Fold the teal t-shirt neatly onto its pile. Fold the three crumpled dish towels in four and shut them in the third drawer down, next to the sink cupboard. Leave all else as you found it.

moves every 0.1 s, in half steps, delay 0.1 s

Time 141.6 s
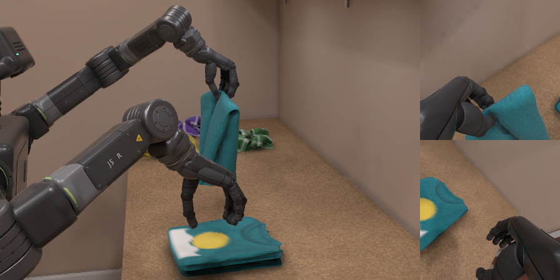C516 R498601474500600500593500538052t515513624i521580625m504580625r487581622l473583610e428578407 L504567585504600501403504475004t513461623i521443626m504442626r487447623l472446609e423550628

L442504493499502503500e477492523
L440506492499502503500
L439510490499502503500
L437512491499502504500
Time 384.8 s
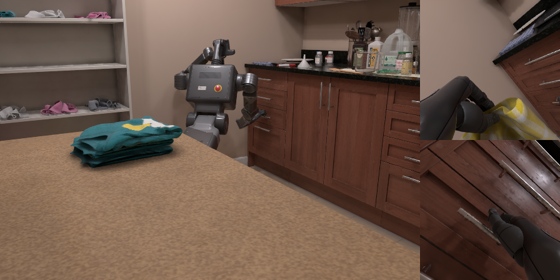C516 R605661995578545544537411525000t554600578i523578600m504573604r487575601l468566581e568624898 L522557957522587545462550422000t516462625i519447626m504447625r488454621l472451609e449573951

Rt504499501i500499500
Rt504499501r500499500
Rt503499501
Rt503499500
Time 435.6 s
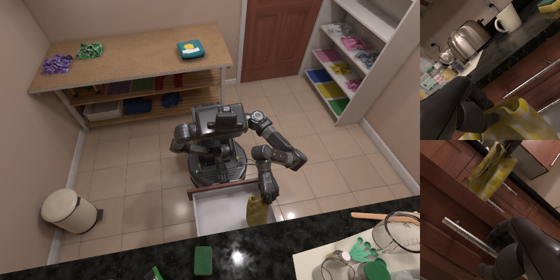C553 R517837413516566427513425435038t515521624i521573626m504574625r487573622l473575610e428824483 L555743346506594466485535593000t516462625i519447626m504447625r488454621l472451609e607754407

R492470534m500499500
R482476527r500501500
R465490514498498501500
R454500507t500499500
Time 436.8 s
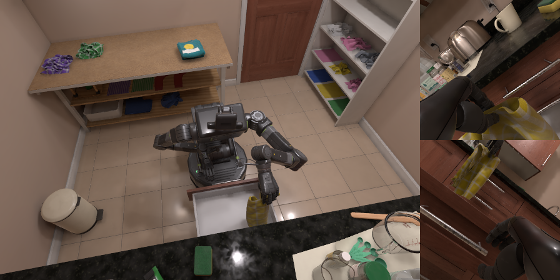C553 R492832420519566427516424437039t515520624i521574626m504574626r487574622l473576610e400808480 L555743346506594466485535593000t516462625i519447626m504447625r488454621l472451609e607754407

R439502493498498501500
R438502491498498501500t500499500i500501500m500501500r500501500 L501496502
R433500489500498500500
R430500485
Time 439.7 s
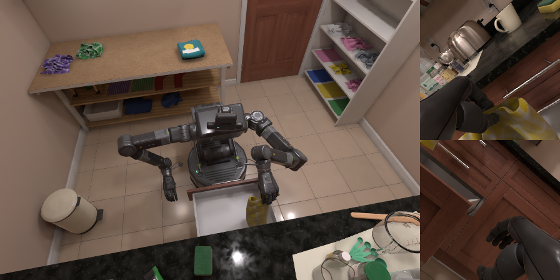C553 R433830386517583446525444421045t515517624i521577625m504577625r487577622l472579610e377739426 L555743346506594466485535593000t516462625i519447626m504447625r488454621l472451609e607754407

R511448412512492504500
R515446423512488504500
R518444435512484504500e531434498
R527440442511478507500e513454521
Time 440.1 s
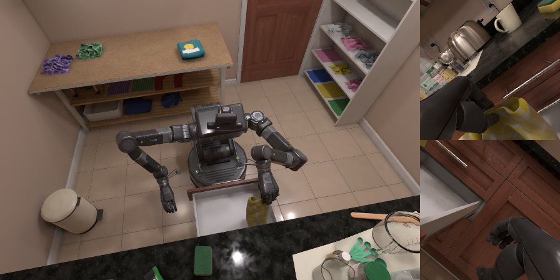C553 R436820367518588456532453418046t515516624i521577625m504578625r487578622l472580610e385720421 L555743346506594466485535593000t516462625i519447626m504447625r488454621l472451609e607754407

R539432447508474506500e494478540
R546428455508474506500e485498539
R551430462508474506500e485508526
R553436474508474506500e490510509
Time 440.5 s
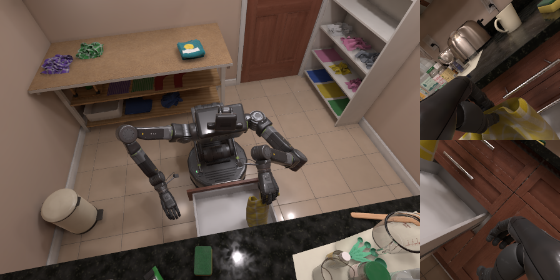C553 R443807355520592467549461422046t515516624i521577625m504578625r487578622l472580610e386713427 L555743346506594466485535593000t516462625i519447626m504447625r488454621l472451609e607754407

R549446484508476506500e496510495
R546456493506476504500
R541468503506476504500
R538476506506478504500
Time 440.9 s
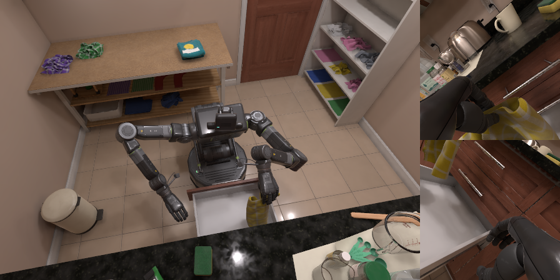C553 R454795351522595476564468430046t515516624i521577625m504578625r487578622l472580610e385714428 L555742346506594466485535593000t516462625i519447626m504447625r488454621l472451609e607754407

R539476508503478503500
R537480511501478504500
R535482511501480504500
R538484513503480503500
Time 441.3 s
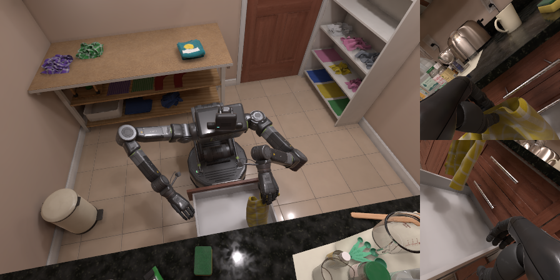C553 R462791352522596483576472442046t515516624i521577625m504578625r487578622l472580610e385716425 L555743346506594466485535593000t516462625i519447626m504447625r488454621l472451609e607754407

R538484513503480503500
R535486511501482502500
R536488513501482502500e507510477
R536490513501482504500e512506473
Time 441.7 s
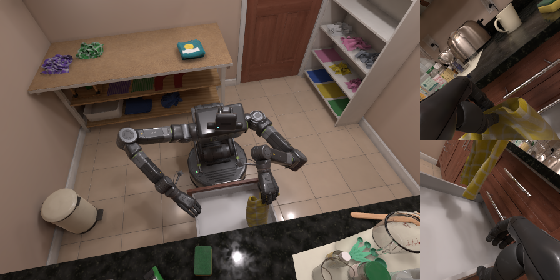C553 R470788355521597488585475453046t515516624i521577625m504578625r487578622l472580610e387717421 L555743346506594466485535593000t516462625i519447626m504447625r488454621l472451609e607754407

R538492513503484503500e515504470
R539492515503484501500e517504469
R533496516501484502500e516500473
R520496510501490502500
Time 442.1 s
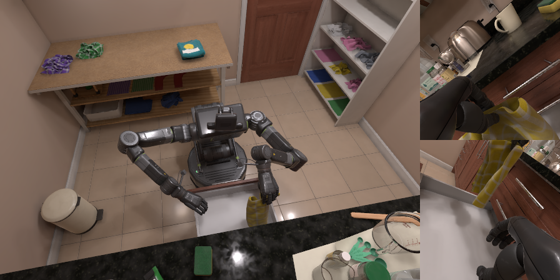C553 R478787357520598492591478464046t515516624i521577625m504578625r487578622l472580610e390717415 L555743346506594466485535593000t516462625i519447626m504447625r488454621l472451609e607754407

hold
hold
R501498502
hold
L501500502
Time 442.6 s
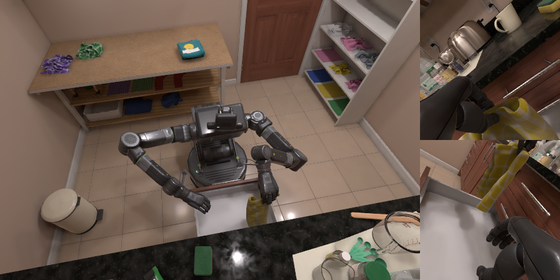C553 R481787358520598493592479468046t515516624i521577625m504578625r487578622l472580610e391717413 L555743346506594466485535593000t516462625i519447626m504447625r488454621l472451609e607754407

L502510499504500501500
L503522495507500502500
L502530493509500501500
L504534492511500501500
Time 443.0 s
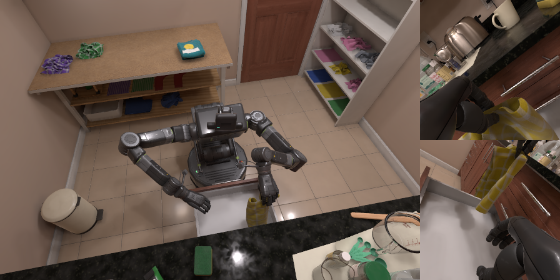C553 R481787358520598493592479468046t515516624i521577625m504578625r487578622l472580610e391717413 L555746345505595469485531594000t516462625i519447626m504447625r488454621l472451609e607755407

L504534492511500503500
L502536493511500503500
L501538491511500503500
L503536491513500502500
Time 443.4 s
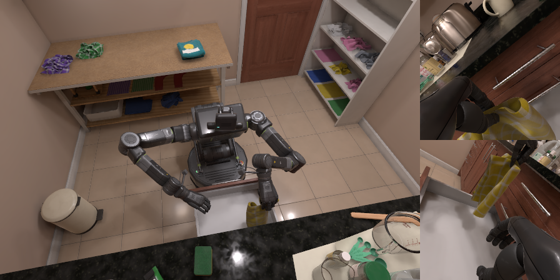C553 R481787358520598493592479468046t515516624i521577625m504578625r487578622l472580610e391717413 L555755343504597478484522596000t516462625i519447626m504447625r488454621l472451609e606759407

L504536492516500503500
L504534492518500503500
L504532492518500503500
L502530493516500503500
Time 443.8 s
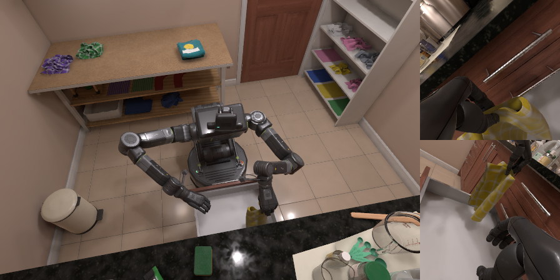C553 R481787358520598493592479468046t515516624i521577625m504578625r487578622l472580610e391717413 L555763341502599490484510598000t516462625i519447626m504447625r488454621l472451609e605762407

L503528495516500503500
L503522495514500504500e494500496
L503518497513500502500
L503514497511500503500
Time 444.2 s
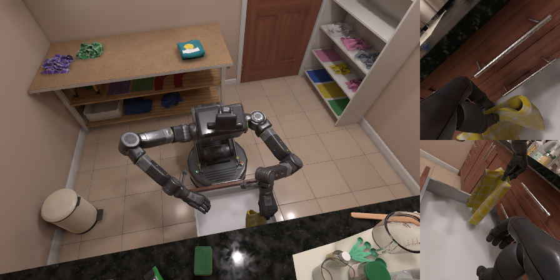C553 R481787358520598493592479468046t515516624i521577625m504578625r487578622l472580610e391717413 L555769340500600502484498599000t516462625i519447626m504447625r488454621l472451609e603763406

L501512497511500503500
L502510499509500501500e499492498
L500506500504500501500e502490499
hold
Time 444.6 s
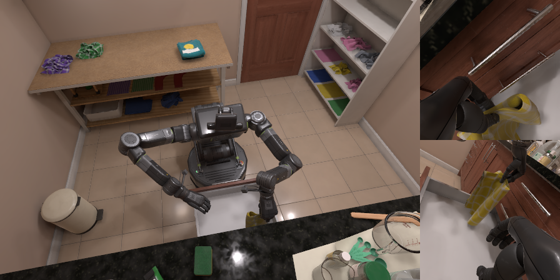C553 R480787358520598493592479468046t515516624i521577625m504578625r487578622l472580610e391717413 L556773340499600510484490598000t516462625i519447626m504447625r488454621l472451609e602763405

hold
L501496504500500500500
hold
hold
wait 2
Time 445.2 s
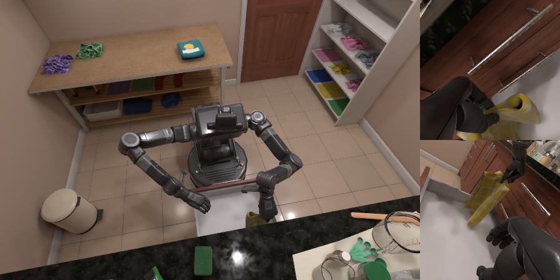C553 R481787358520598493592479468046t515516624i521577625m504578625r487578622l472580610e391717413 L556773340498599510484490598000t516462625i519447626m504447625r488454621l472451609e602762405

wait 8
L502498493496500499500
L504498486489500499500
L504500486487500498500
L505500490487500498500
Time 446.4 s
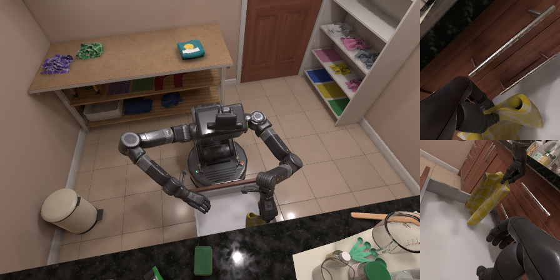C553 R480787358520598493592479468046t515516624i521577625m504578625r487578622l472580610e391717413 L556773338499600506484494598000t516462625i519447626m504447625r488454621l472451609e603762406

L504502492487500498500
L503504495487500498500
L501504497484500497500
L502504499484500497500
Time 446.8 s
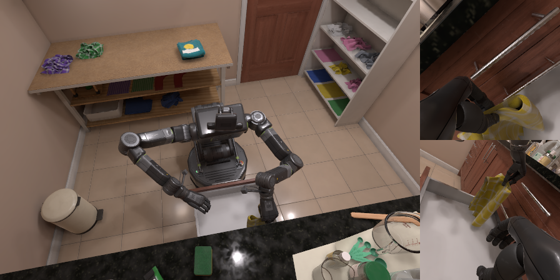C553 R481787358520598493592479468046t515516624i521577625m504578625r487578622l472580610e391717413 L556774335501600497484503599000t516462625i519447626m504447625r488454621l472451609e604765407

L501506502485500499500
L500510506485500499500
L499520511487500498500
L499530517491500499500
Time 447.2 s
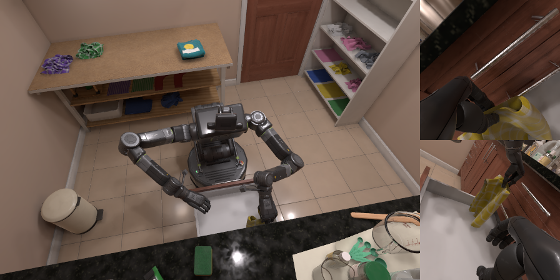C553 R481787358520598493592479468046t515516624i521577625m504578625r487578622l472580610e391717413 L556776335503599485484515598000t516462625i519447626m504447625r488454621l472451609e607768409

L497538524496500499500
L496546533496500499500
L495546535
L496544537502500499500e513524521
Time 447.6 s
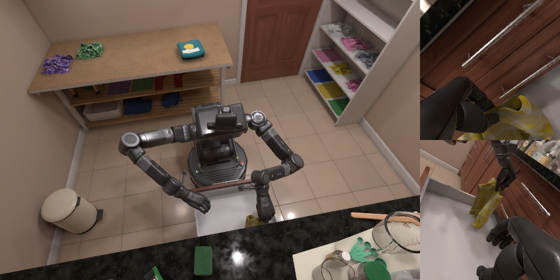C553 R480787358520598493592479468046t515516624i521577625m504578625r487578622l472580610e391717413 L556784339503598480484521597000t516462625i519447626m504447625r488454621l472451609e610775414

L496540537e513520519
L494540540503500501500e511524520
L493542542
L494540544503500501500
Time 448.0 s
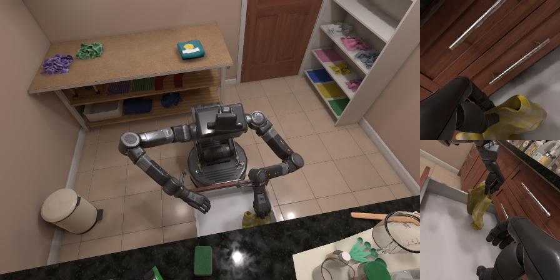C553 R481787358520598493592479468046t515516624i521577625m504578625r487578622l472580610e391717413 L554794347503598481484520597000t516462625i519447626m504447625r488454621l472451609e613780418

L494538544
L496538544504500501500
L494540544
L493540542504500501500
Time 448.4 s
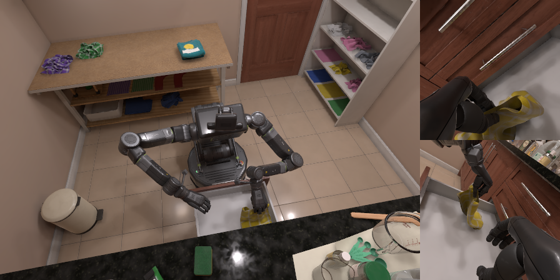C553 R481787358520598493592479468046t515516624i521577625m504578625r487578622l472580610e391717413 L553803357503598482484518597000t516462625i519447626m504447625r488454621l472451609e615786423

L495538542506500500500
L494536540508500499500e506514519
L494536540509500501500e506512517
L494534540507500502500e506516519
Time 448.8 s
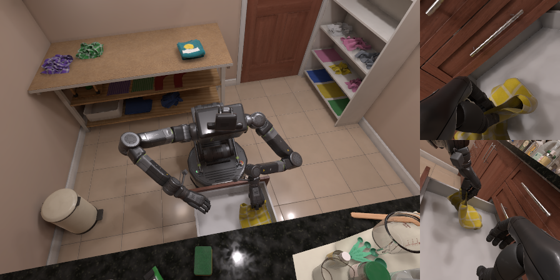C553 R481787358520598493592479468046t515516624i521577625m504578625r487578622l472580610e391717413 L552812366503599487484514598000t516462625i519447626m504447625r488454621l472451609e616791428

L496534537507500502500e504518518
L494530534506500500500
L496530533504500501500
L496530533505500503500
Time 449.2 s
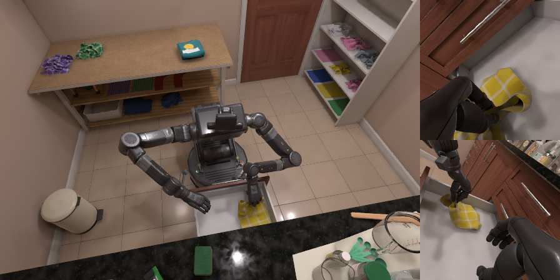C553 R481787358520598493592479468046t515516624i521577625m504578625r487578622l472580610e391717413 L550820374502600492484509598000t516462625i519447626m504447625r488454621l472451609e616794432

L496528531507500502500
L494526527506500500500
L496524527506500500500
L496524527509500501500
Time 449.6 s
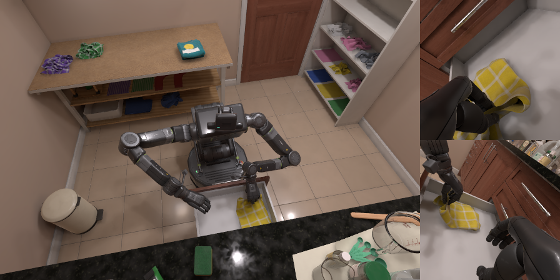C553 R481787358520598493592479468046t515516624i521577625m504578625r487578622l472580610e391717413 L549826380501600496484504599000t516462625i519447626m504447625r488454621l472451609e617797436

L497524522509500503500
L497524522511500503500
L499524522513500502500
L498522520511500503500e501500504
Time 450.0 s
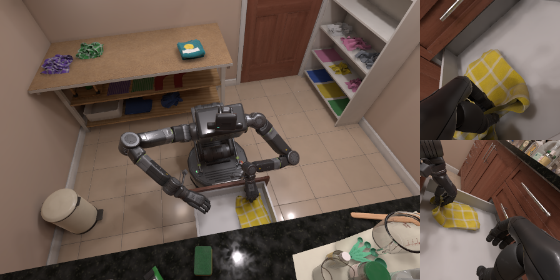C553 R481787358520598493592479468046t515516624i521577625m504578625r487578622l472580610e391717413 L548832386499600503484497599000t516462625i519447626m504447625r488454621l472451609e617800438

L500512513507500502500
hold
hold
L500498500
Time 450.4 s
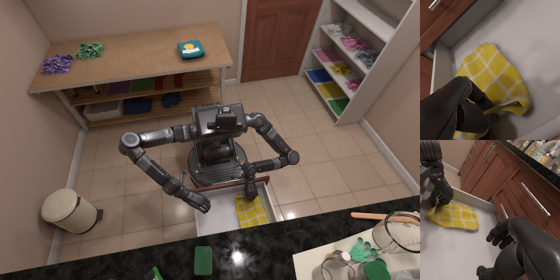C553 R481787358520598493592479468046t515516624i521577625m504578625r487578622l472580610e391717413 L548835388498600509484491598000t516462625i519447626m504447625r488454621l472451609e617800439

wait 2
L501504502
L499508504
L499510504
L501510504
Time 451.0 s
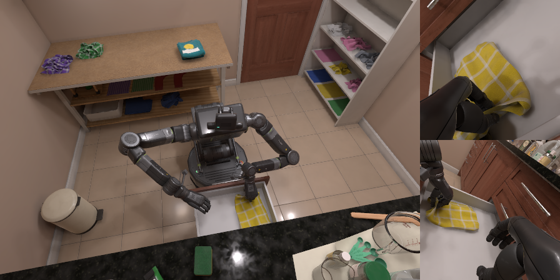C553 R481787358520598493592479468046t515516624i521577625m504578625r487578622l472580610e391717413 L548836389498600509484491598000t516462625i519447626m504447625r488454621l472451609e617800439

L501506504t501480492i501510496m500504498r500498500l500497500
L499502504t499490496i502504498m500501499r500495501l499495500
L499500504t499503499i502493500m500494500r500489501l500489500
L499498504t498499499i500500499m500499500r500494501l500495500
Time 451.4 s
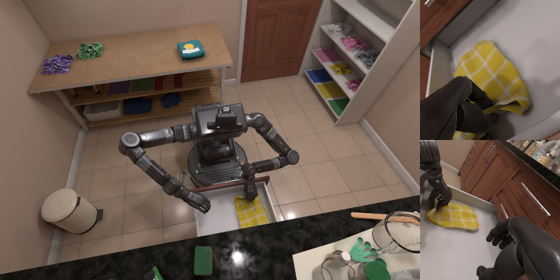C553 R481787359520598493592479468046t515516624i521577625m504578625r487578622l472580610e391717413 L548838389498600509484491598001t517462625i521446626m504446625r488451621l472449609e617801440

Lt498505499i500494498m500494500r500492500l500493500
L499498504t499503500i500498499m500498500r500496500l500496500
Lt500508500i500492500m500493500r500492500l500493500
L501498504t500504500i500497500m500497500r500496500
